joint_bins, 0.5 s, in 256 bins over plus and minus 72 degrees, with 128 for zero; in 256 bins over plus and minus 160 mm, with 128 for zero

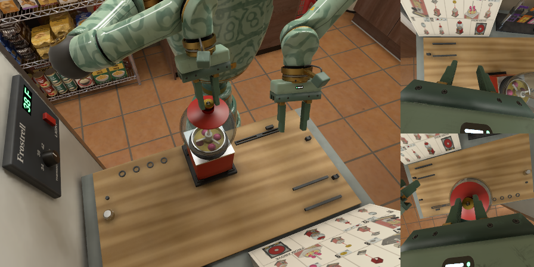R joints 93 47 -68 125 127 -129 -58, 425 -186 340, 37 0 -93, 0 -100 0, 27. L joints 125 10 -127 104 89 -53 -78, 519 10 260, 55 -16 -82, -27 -96 0, 46. Torso joints 432. Base. Camera 787 -321 792, -53 16 -84, 34 94 -4

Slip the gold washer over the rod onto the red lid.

125 128 128 129 124 129 127 2 128 128 128 128 128 128 128 107 128 128 128 128
